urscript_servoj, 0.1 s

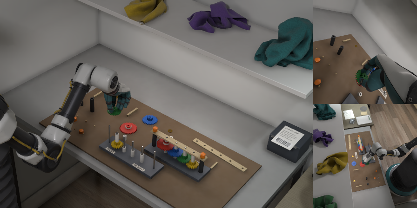R joints 32 3 100 9 -90 -7, 574 -228 118, 1 0 -100, 99 17 1, 15, tips 16 31 124, 21 60 125, 4 62 125, -13 55 122, -28 57 109. Torso joints 308. Base. Camera -702 -1038 1263, 72 36 -60, 48 -88 5
servoj([0.5505, 0.0518, 1.7375, 0.1519, -1.5758, -0.1285])
rq_move(216)
set_thumb([0.016, 0.031, 0.124])
set_index([0.021, 0.060, 0.125])
set_middle([0.004, 0.062, 0.125])
set_ring([-0.013, 0.055, 0.122])
set_little([-0.028, 0.057, 0.109])
set_torso([0.308])
set_base([0.000, 0.000, 0.0000])

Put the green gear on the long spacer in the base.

servoj([0.4740, 0.1850, 1.8849, 0.2517, -1.6442, -0.0320])
rq_move(254)
set_thumb([0.016, 0.042, 0.121])
set_index([0.020, 0.056, 0.124])
set_middle([0.004, 0.057, 0.123])
set_base([0.000, 0.000, 0.0001])
